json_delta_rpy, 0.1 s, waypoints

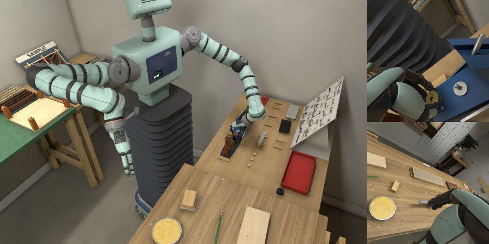R 398 -466 420, 0 0 -100, 87 -50 0, 81, tips 13 -10 103, 18 89 104, 3 90 105. L 359 232 39, 1 -1 -100, 86 51 0, 15, tips 19 -24 104, 21 -55 106, 4 -50 104. Base. Camera 972 -768 1081, -55 54 -63, 72 69 -5

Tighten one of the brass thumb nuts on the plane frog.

{"right": {"position": {"x": -1.1, "y": 0.7, "z": 0.4}}, "left": {"position": {"x": -1.9, "y": 1.5, "z": 0.5}, "rotation": {"roll": 0.0, "pitch": 0.1, "yaw": 0.7}, "grip": 0.02, "thumb": {"thumb_x": -3.2, "thumb_y": -7.0, "thumb_z": -2.0}, "index": {"index_x": -1.0, "index_y": 4.0, "index_z": -1.0}, "middle": {"middle_x": 0.0, "middle_y": 2.0, "middle_z": -1.0}}, "base": {"forward": 0.1, "left": -0.5, "turn_left": 0.0}}
